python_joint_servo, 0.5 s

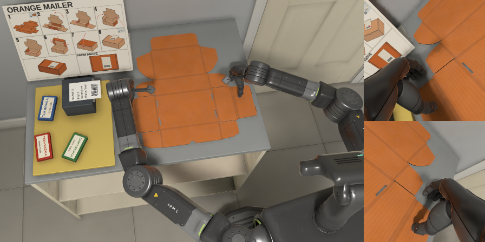R joints 87 14 -75 74 51 -84 60, 629 -33 830, -14 1 -99, 99 -6 -14, 68, tips 15 6 125, 21 88 126, 4 88 125, -12 89 122, -27 91 109. L joints 84 38 -57 48 70 -70 -10, 688 379 830, -14 3 -99, -96 23 15, 67, tips 15 -6 125, 21 -88 126, 4 -88 125, -12 -89 122, -27 -90 109. Torso joints 190. Base. Camera 24 412 2048, 39 -15 -91, -30 -95 2
right.servo_j([1.520, 0.253, -1.310, 1.293, 0.882, -1.459, 1.050])
right.gripper.move(0.068)
right.move_thumb(0.015, 0.006, 0.125)
right.move_index(0.021, 0.088, 0.126)
right.move_middle(0.004, 0.088, 0.125)
right.move_ring(-0.012, 0.089, 0.122)
right.move_little(-0.027, 0.091, 0.109)
left.servo_j([1.461, 0.669, -0.995, 0.830, 1.226, -1.227, -0.176])
left.gripper.move(0.067)
left.move_thumb(0.015, -0.006, 0.125)
left.move_index(0.021, -0.088, 0.126)
left.move_middle(0.004, -0.088, 0.125)
left.move_ring(-0.012, -0.089, 0.122)
left.move_little(-0.027, -0.090, 0.109)
torso.move(0.190)
base.move(0.000, 0.000, 0.000)

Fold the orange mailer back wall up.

right.servo_j([1.490, 0.247, -1.319, 1.276, 0.859, -1.429, 1.052])
right.move_thumb(0.015, 0.005, 0.125)
left.servo_j([1.422, 0.664, -0.989, 0.823, 1.219, -1.179, -0.185])
left.gripper.move(0.068)
left.move_thumb(0.015, -0.005, 0.125)
left.move_middle(0.004, -0.089, 0.125)
